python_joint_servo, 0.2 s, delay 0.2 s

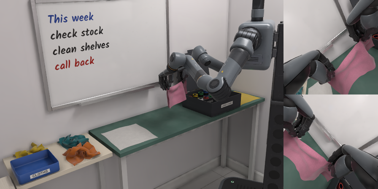R joints 22 16 -53 118 -8 -102 67, 475 -2 242, 0 1 -100, 99 -15 0, 0, tips 17 47 118, 25 60 124, 6 58 124, -13 54 120. L joints 13 46 -28 126 35 -72 23, 522 156 245, 2 -1 -100, -89 45 -2, 0, tips 19 -42 122, 24 -56 126, 6 -50 126, -13 -48 121. Torso joints 759. Base. Camera -99 1710 740, 44 -85 -30, -90 -44 -5
right.servo_j([0.388, 0.275, -0.926, 2.052, -0.131, -1.787, 1.166])
right.gripper.move(0.000)
right.move_thumb(0.017, 0.047, 0.118)
right.move_index(0.025, 0.060, 0.124)
right.move_middle(0.006, 0.058, 0.124)
right.move_ring(-0.013, 0.054, 0.120)
left.servo_j([0.227, 0.797, -0.483, 2.203, 0.603, -1.251, 0.400])
left.gripper.move(0.000)
left.move_thumb(0.019, -0.042, 0.122)
left.move_index(0.024, -0.056, 0.126)
left.move_middle(0.006, -0.050, 0.126)
left.move_ring(-0.013, -0.048, 0.121)
torso.move(0.759)
base.move(0.000, 0.000, 0.000)

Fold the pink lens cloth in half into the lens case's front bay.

right.servo_j([0.264, 0.462, -0.829, 2.255, -0.026, -1.678, 0.988])
right.move_thumb(0.021, 0.067, 0.107)
right.move_index(0.023, 0.039, 0.115)
right.move_middle(0.006, 0.048, 0.119)
left.servo_j([0.217, 0.693, -0.633, 2.313, 0.324, -1.420, 0.673])
left.move_thumb(0.022, -0.073, 0.105)
left.move_index(0.022, -0.031, 0.114)
left.move_middle(0.006, -0.037, 0.118)
